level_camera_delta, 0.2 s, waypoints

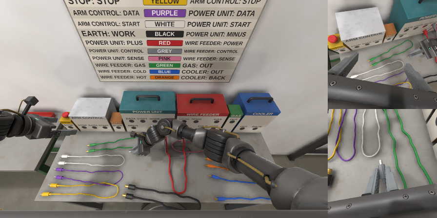R -162 769 316, -61 79 -6, -12 -2 99, 15. L -415 506 314, 28 82 50, 88 0 -48, 110. Base. Head 0 51. Camera 820, 0 78 62, 100 0 0

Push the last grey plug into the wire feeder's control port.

R504494500500503500485 L501500500 B500500500 E500500
